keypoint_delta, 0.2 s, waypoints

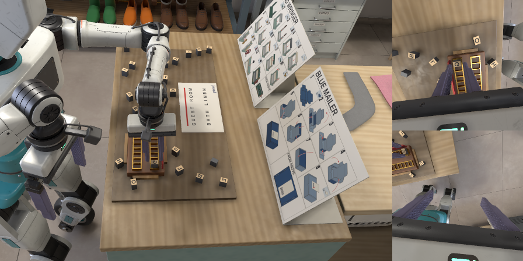R -211 716 420, 0 100 0, -25 0 -97, 128. L -36 926 663, 5 100 -2, -100 5 -9, 29. Base. Camera 1893, 8 76 64, 100 -10 0

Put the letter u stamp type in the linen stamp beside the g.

R500500500 L509490527495501499504500499 B500500500
